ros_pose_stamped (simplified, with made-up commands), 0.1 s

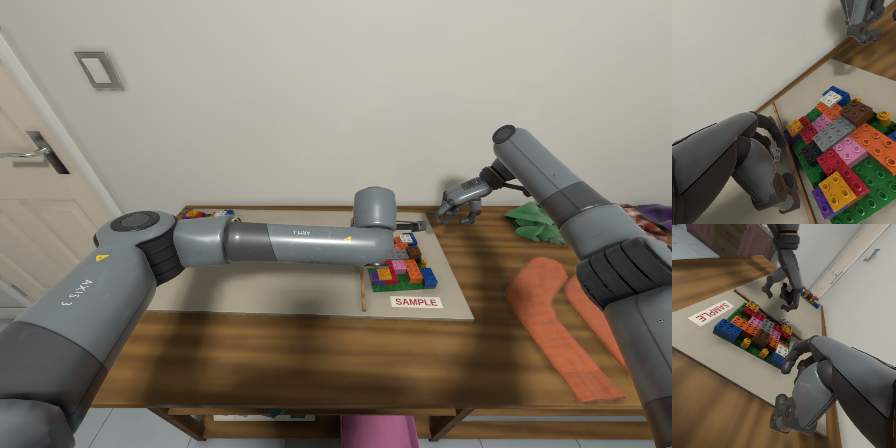R 678 -297 100, 0 1 -100, 4 100 1, 16, tips 17 23 108, 26 69 109, 6 44 75, -13 40 66. L 583 -55 79, -1 -1 -100, -100 -8 1, 22, tips 17 -20 108, 26 -72 109, 6 -44 75, -13 -40 67. Base. Head 3 38. Camera 137 4 505, 79 4 -61, 5 -100 0
right_pose: {position: {x: 0.6785, y: -0.2969, z: 0.1004}, orientation: {x: -0.022, y: -1.000, z: -0.003, w: 0.001}}
right_gripper: {position: 0.0165}
right_thumb: {thumb_x: 0.0171, thumb_y: 0.0234, thumb_z: 0.1075}
right_index: {index_x: 0.0260, index_y: 0.0688, index_z: 0.1091}
right_middle: {middle_x: 0.0056, middle_y: 0.0438, middle_z: 0.0751}
right_ring: {ring_x: -0.0131, ring_y: 0.0398, ring_z: 0.0662}
left_pose: {position: {x: 0.5835, y: -0.0554, z: 0.0793}, orientation: {x: 0.735, y: -0.678, z: 0.000, w: 0.004}}
left_gripper: {position: 0.0215}
left_thumb: {thumb_x: 0.0175, thumb_y: -0.0198, thumb_z: 0.1081}
left_index: {index_x: 0.0263, index_y: -0.0721, index_z: 0.1093}
left_middle: {middle_x: 0.0056, middle_y: -0.0436, middle_z: 0.0748}
left_ring: {ring_x: -0.0131, ring_y: -0.0403, ring_z: 0.0666}
base: {forward: 0.0000, left: 0.0000, turn_left: 0.000}
head: {pan: 0.050, tilt: 0.656}

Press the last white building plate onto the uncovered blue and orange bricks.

right_pose: {position: {x: 0.6784, y: -0.2970, z: 0.1003}, orientation: {x: -0.022, y: -1.000, z: -0.004, w: 0.002}}
right_gripper: {position: 0.0162}
right_thumb: {thumb_x: 0.0168, thumb_y: 0.0231, thumb_z: 0.1075}
right_index: {index_x: 0.0257, index_y: 0.0689, index_z: 0.1091}
right_middle: {middle_x: 0.0056, middle_y: 0.0442, middle_z: 0.0746}
right_ring: {ring_x: -0.0132, ring_y: 0.0398, ring_z: 0.0669}
left_pose: {position: {x: 0.6155, y: -0.0288, z: 0.0761}, orientation: {x: 0.683, y: -0.730, z: 0.003, w: 0.001}}
left_gripper: {position: 0.0218}
left_thumb: {thumb_x: 0.0175, thumb_y: -0.0195, thumb_z: 0.1081}
left_index: {index_x: 0.0261, index_y: -0.0722, index_z: 0.1093}
left_middle: {middle_x: 0.0056, middle_y: -0.0437, middle_z: 0.0753}
left_ring: {ring_x: -0.0133, ring_y: -0.0404, ring_z: 0.0663}
